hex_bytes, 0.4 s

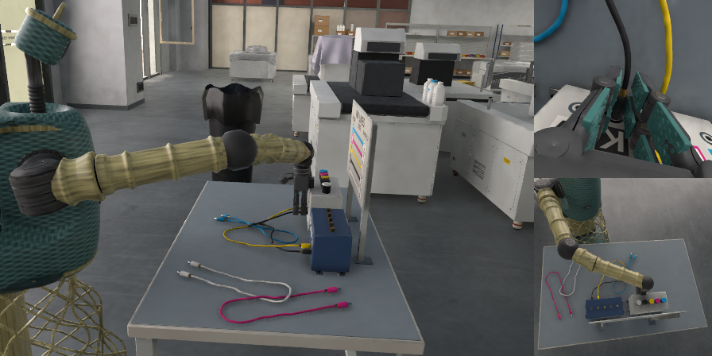R 151 665 1709, 1 100 0, 5 0 100, 15. Base. Camera 726, 1 30 95, 100 -3 0

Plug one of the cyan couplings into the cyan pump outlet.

81B8047DB800800800B7E800800800
